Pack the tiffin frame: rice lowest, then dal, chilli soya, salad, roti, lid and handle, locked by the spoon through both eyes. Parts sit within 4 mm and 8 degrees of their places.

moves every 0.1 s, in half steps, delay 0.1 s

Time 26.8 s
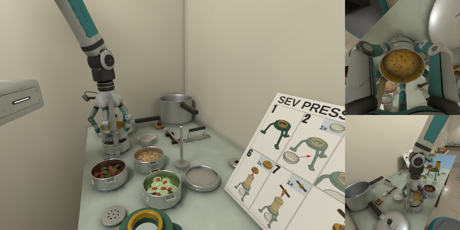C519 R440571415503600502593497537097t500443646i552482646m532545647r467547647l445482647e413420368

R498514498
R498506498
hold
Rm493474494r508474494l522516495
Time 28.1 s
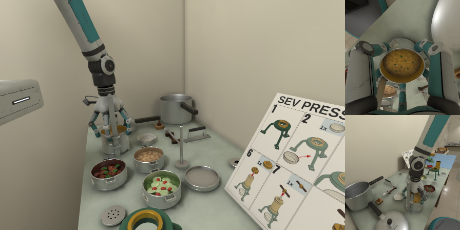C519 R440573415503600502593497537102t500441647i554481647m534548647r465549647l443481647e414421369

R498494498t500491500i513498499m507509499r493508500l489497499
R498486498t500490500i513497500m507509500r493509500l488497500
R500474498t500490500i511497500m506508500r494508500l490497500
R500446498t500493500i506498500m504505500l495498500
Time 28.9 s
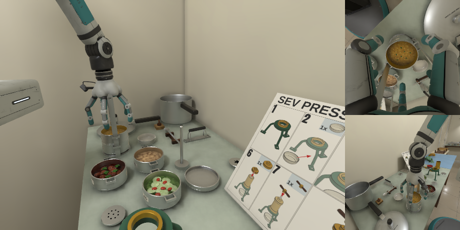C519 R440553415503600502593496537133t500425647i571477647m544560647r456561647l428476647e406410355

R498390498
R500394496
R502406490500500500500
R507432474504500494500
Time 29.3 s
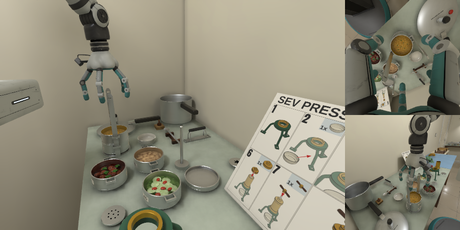C519 R440530414503600502593496537134t500425647i571477647m544560647r456561647l428476647e399403341

R512460455508502490500
R515498433511502487500
R518532417509502482500
R518554411503500484500
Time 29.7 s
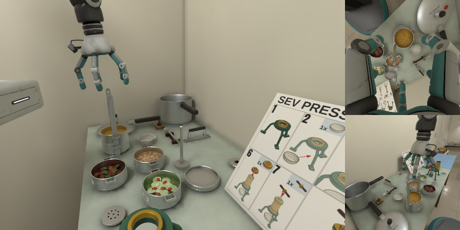C519 R443525403511599509592486536134t500425647i571477647m544560647r456561647l428476647e392400328

R518564415494498490500
R516572421482496495500
R514578427474494501500
R509584434472492503500
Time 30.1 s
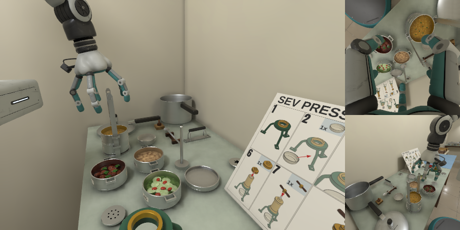C519 R447539385517598502591484539134t500425647i571477647m544560647r456561647l428476647e397401332

R507588440474490505500
R506584450484490505500
R506578460496494506500
R502566468510500502500
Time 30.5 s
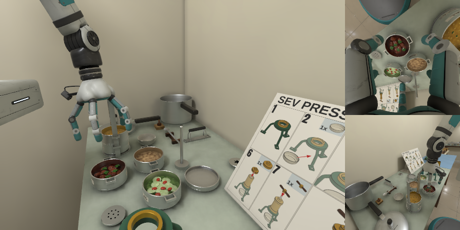C519 R448558374513598488588494547134t500425647i571477647m544560647r456561647l428476647e410407346

R501554474522506501500
R501546476526510501500
R501544476522510501500
R501534482512506501500
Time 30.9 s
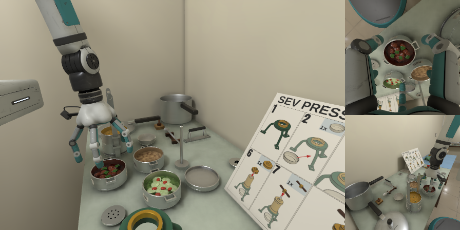C519 R449570369512599502590489541134t500425647i571477647m544560647r456561647l428476647e420412347

R500522490
R498510496
hold
hold
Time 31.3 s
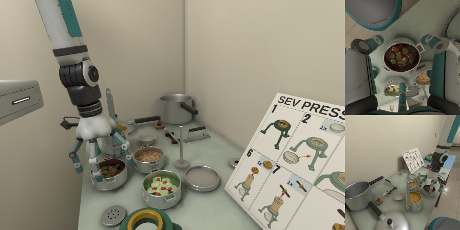C519 R449575367511599505591488540134t500425647i571477647m544560647r456561647l428476647e423414349

hold
hold
R500502498502500500500t500506500i497501500m498498500r502498500l503501500
R500504498502500502500t500507500i495502500m497496500r502497500l504502500
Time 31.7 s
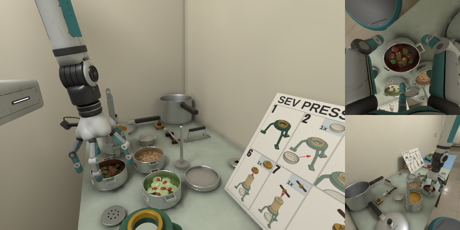C519 R449575367511599505591488539132t500427647i571477647m544560647r456560647l429477647e424414349

R498510498502500504500r502497500l504502500
R500514498t500501500i495502500m497496500r502497500l505502500
R500518498504500502500m498497500r502497500l505501500
R498518498t500501500r502497500
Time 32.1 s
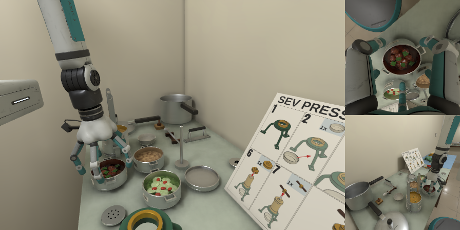C519 R449578367509599507591489539122t500431647i565479647m540555647r459557647l435479647e427416350

R498520498502500498500t500498500r500499500l501500500
R498524498500500496500t500504500i491503500m495493500r505494500l508503500e517520521
R496524498498500494500t500501500i499500500m500499500r501499500l501500500
R502532496496500494500t500501500i502499500m501501500l499500500
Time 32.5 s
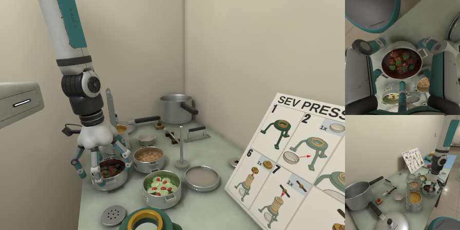C519 R449580368509599508591489539114t500433647i560481647m537551647r462553647l440480647e429418351

R502542492i504498500
R504530492494500496500i502499500
R500516494494500498500
R498504496498500498500
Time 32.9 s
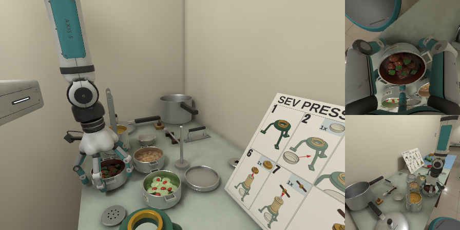C519 R449586367511599505591488539118t500432647i564479647m539554647r461554647l437479647e433423356

hold
hold
R498498498
Rt500504500i498501500m498498500r501498500l503501500
Rt500508500i494502500m496495500r503495500l506502500
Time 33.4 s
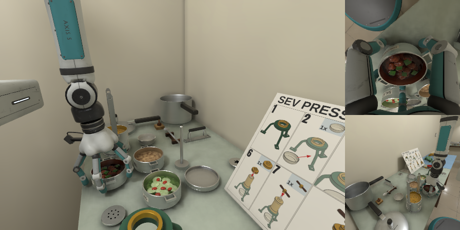C519 R449586367511599505591488539117t500433647i563479647m539554647r461554647l437480647e433423356

Rt500510500i491503500m495493500r505493500l509503500
Rt500509500i490503500m494491500r506492500l510503500
Rt500506500i495502500m497496500r503496500l505502500
Rt500493500i495502500m500501500r500501500l499500500
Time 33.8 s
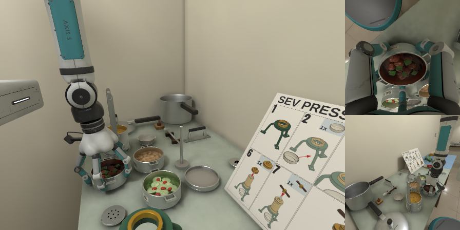C519 R449586367511599505591488539102t500441647i555482647m535548647r465548647l444482647e433423356

Rt500504499i491503499m494492499r506492499l509503499
Rt500514498i480506497m487482497r513482497l521507497
Rt500523496i470510493m481474493r519474493l531510493
hold
Rm482476493
Rt500518497i473509494m483477494r517477494l528509494
Ri474509494m484478494r516478494l527508494
Rt500517497i475509494m484479494
R498494498
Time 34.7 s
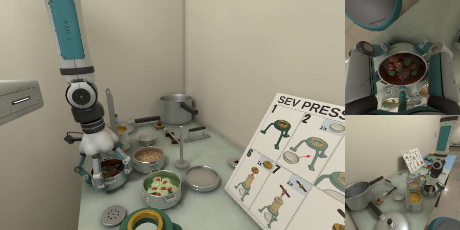C519 R449586367511599505591488539097t500443646i553482647m533545646r466546647l446483647e433423356

R498482498502500500500m484479495r516479495l526508494
R498468498504500500500m484480495
R500454498504500502500
R500444500504500502500
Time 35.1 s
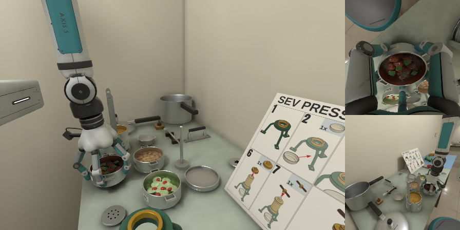C519 R449580367510599507591488539097t500443646i553482647m533545646r466546647l446482646e428418351

R502440502
R508440506500500500500
R512440509496500500500
R513438511
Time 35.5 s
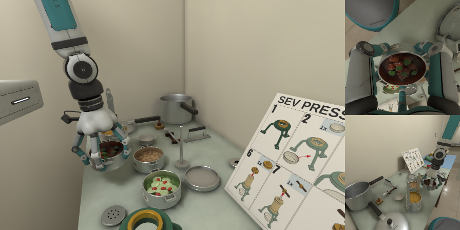C519 R451568369510599507591488539097t500443646i553482647m533545646r466546647l446482646e418409343

R511426517498500498500
R509408520498500498500
R501396520498500498500
R491394520
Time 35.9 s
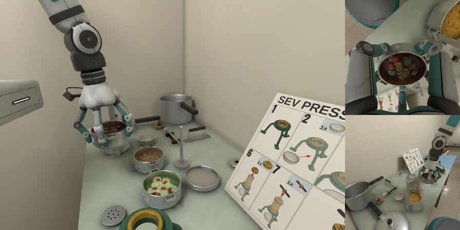C519 R453549373511599505591488539097t500443646i553482647m533545646r466546647l446482646e402402332

R485398521
R481400525500502500500t500516497i476510494r515479495
R482410539
R485420555
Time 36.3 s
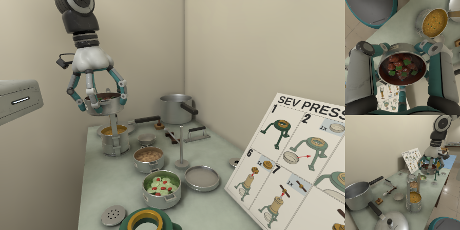C519 R449528379512599505591487539097t500443646i553483646m533546646r466546647l446482646e388400320

R488438576
R490458592
R489478600502502500500
R487490599
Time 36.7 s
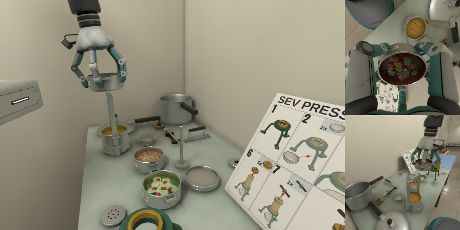C519 R447518398512599504592487538097t500443646i553483646m533546646r466546647l446482646e391400325

R486498587502502500500
R487500571
R490506548
R493516526
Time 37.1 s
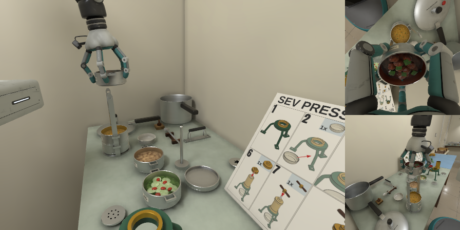C519 R444519415512599504592487537097t500443646i553483646m533546646r466546647l446482646e396402336

R496516510
R498508502
hold
Rt500516498i476509495m485480495r516480495l525509495
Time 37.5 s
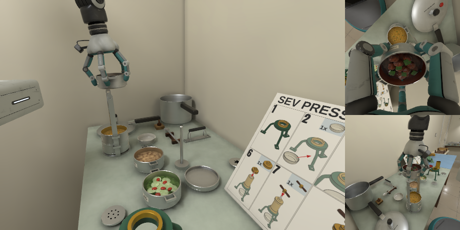C519 R444522416512599505592487537097t500443646i553483646m533546646r466546647l446482646e397403338

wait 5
R500498496
hold
hold
R490502496498500500500
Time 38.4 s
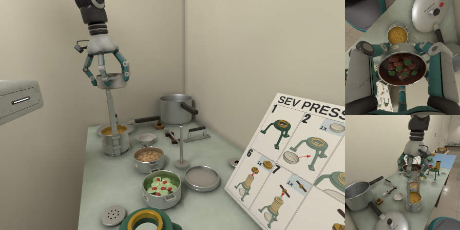C519 R444522416512599505592487537098t500443646i553483647m533546646r466546647l446483647e397403338

R482508493496500500500
R480522491496500498500
R482532493496500498500
R488538495
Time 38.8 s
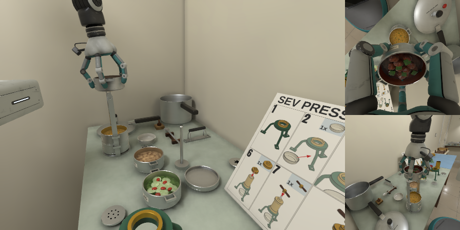C519 R441526415513599502592487537098t500443646i553483647m533546646r466546647l446483647e397403340

R494536498
R498528496
R500516496
R500506496
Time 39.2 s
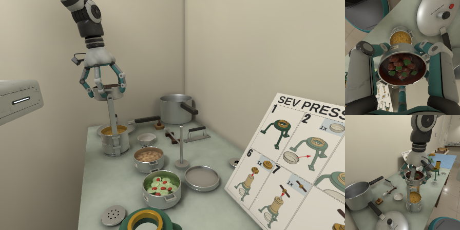C519 R440533415513599501592488538098t500443646i553483647m533546646r466546647l446483647e398404344

R500502494
R500504494
R500510496502500502500
R500518498504500502500
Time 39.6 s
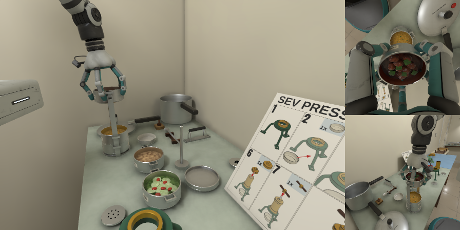C519 R440535414513599502592488538098t500443646i553483647m533546646r466546647l446483647e399405345

R500528498506500502500
R498544498
R498558498502500500500
R498570498502500500500
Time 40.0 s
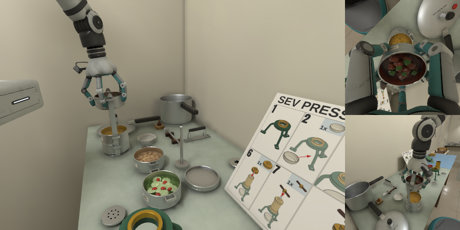C519 R440543414511599505592488537098t500443646i553483647m533546646r466546647l446483647e402407350

R500574498
R500566498
R498554498
R498538498
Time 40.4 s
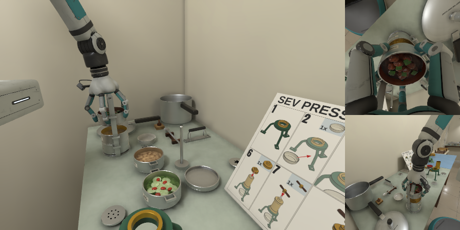C519 R440559415511599505592488537098t500443646i553483647m533546646r466546647l446483647e407413360

R498526498
R500516498
R500510496m484480495r516480495l526508494
R500504498
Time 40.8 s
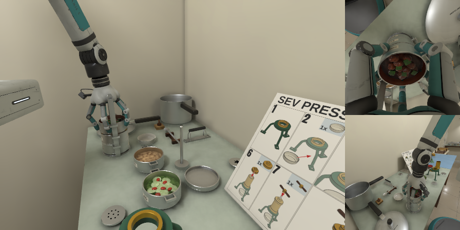C519 R440565415511599505592488537097t500443646i553483647m533546646r466546647l446483647e409416363

R498500498
hold
hold
Rt500512499i482507497m488485497r512485497l520506497
R500496498t500504500i494502500m496495500r504495500l507502500
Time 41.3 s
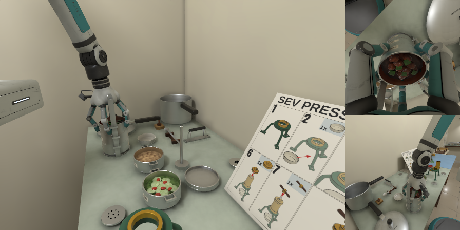C519 R440565414511599505592488537099t500442647i554482647m534546647r466547647l445482647e409416364

Rt500499500i501500500m500501500r500501500l499500500
hold
R498496498m500501500r500501500
Rt500499500i501500500l499500500
R498496498t500497500i502499500m502502500r498502500l498499500
R500494498t500493500i507498500m504505500r496505500l494498500
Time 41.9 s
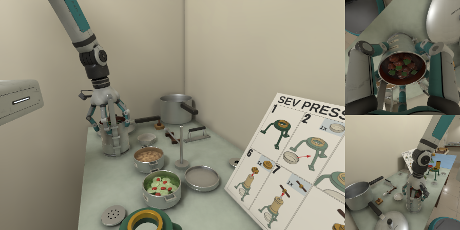C519 R440565414511599505592488537103t500440647i555482647m534548647r465548647l443482647e409415363

R500486498t500491500i509497500m506507500r494507500l492497500
R498474498t500490500i511497500m506509500r494508500l490497500
R498446498t500491500i511497500m506509500r494508500l490497500
R498418498
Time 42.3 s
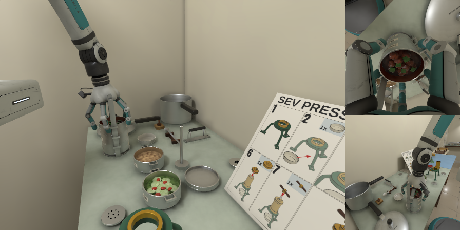C519 R440561414511599505592488537124t500429647i566479647m541556647r459556647l434479647e407412359

R498400496
R500392498
R500390498
R502392496
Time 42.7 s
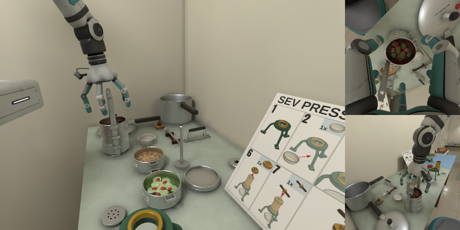C519 R440539415511599506592487537133t500426647i571477647m544561647r456560647l429477647e399404344

R512400491504502498500
R529414481510502494500
R552446460516506491500
R571478445521508487500
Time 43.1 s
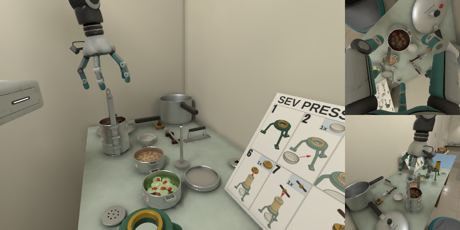C519 R445519412514598511592483535133t500425647i571477647m544561647r456560647l429477647e393401329

R579502434523508483500
R580514428521508479500
R576518422517508477500
R572518419513506479500
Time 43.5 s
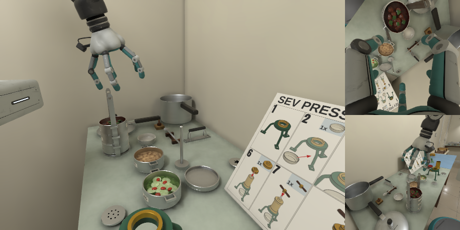C519 R462520398527593525591466526133t500425647i571477647m544561647r456560647l429477647e389400322

R568520415505506482500
R566520413497506488500
R562522411490506492500
R557526407488504495500
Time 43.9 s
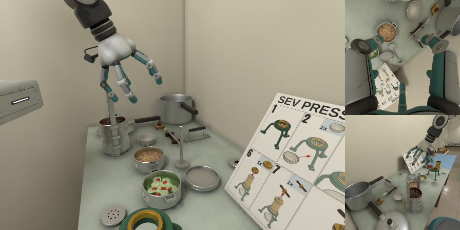C519 R477524380538589526587456521133t500425647i571477647m544561647r456560647l429477647e391400321

R548538408486502501500
R542554414484502505500
R534572426481498511500
R525586439481494517500
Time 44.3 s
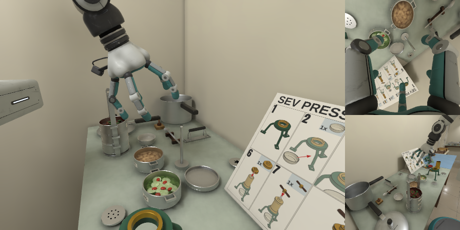C519 R486534361537592516588460524133t500425647i571477647m544561647r456560647l429477647e403401325

R518598457483490523500
R511604471485488525500
R509604476487488525500
R505598480489490525500
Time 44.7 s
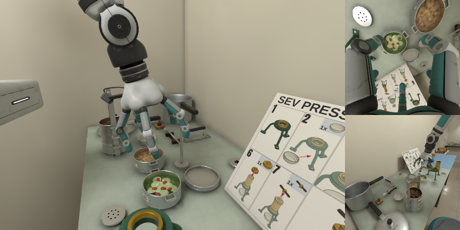C519 R490555353519598507591480535133t500425647i571477647m544561647r456560647l429477647e427411331

R505584484491492520500
R503566486495494512500
R498544490498498506500
R498524494
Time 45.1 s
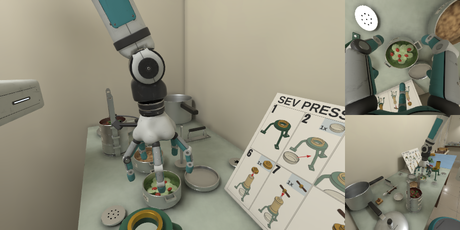C519 R491573349505600503591494541133t500425647i571477647m544561647r456560647l429477647e441421334

R500510498
R498502498
hold
hold
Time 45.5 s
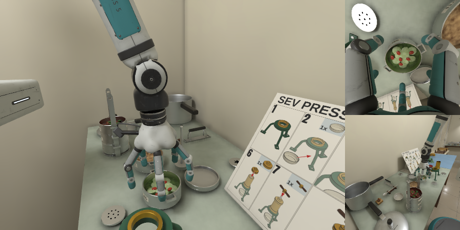C519 R490575349505600502591494541133t500425647i571477647m544561647r456560647l429477647e442422335

hold
R500510498t500506500i498500500m499498500r502498500l503501500
R500524500t500510500i494502500m497495500r504495500l506502500
R498538500t500512500i491503500m495492500r505493500l509503500
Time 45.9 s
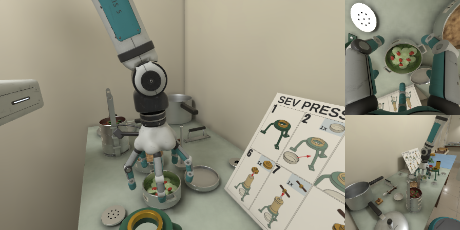C519 R491578349505600502591494541126t500431647i569478647m543559647r458558647l431478647e444424335

R498544502i490503500m494491500r506492500l510503500
R498538500i490503500m493491500r506491500l511503500
R500524500t500503500i489503500m493491500r507491500l511503500
R498510498t500504500i490503500m494492500r506492500l505501500
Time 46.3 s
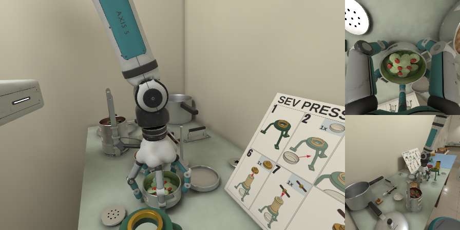C519 R491586350505600502591494541104t500439647i557481647m535548647r465548647l444482647e449429337

Rt500506500i496501500m500500499r503496500l504501500
Rt500507500i501500500m501502500r500501500l500501500
Rt500502500i489504499m493490499r507491499l511504499
Rt500509499i477507496m485479496r514480496l522507496
Rt500516497i469510492m480472492r519472492l530509493
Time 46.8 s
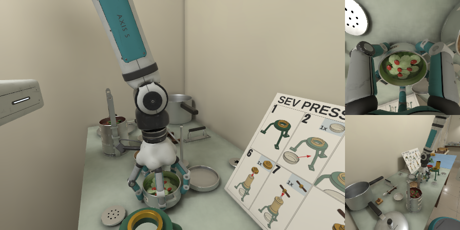C519 R491586350505600502591494541098t500442647i554482647m533546647r467546647l446482647e450430337

Rm481475492r518475492
Ri471511493m482476493
R498496498i472511493m483477493r518478493l528510493
R498486498t500516498i473510494m483478494
R498470500t500515498m484478494r517478494l527510494
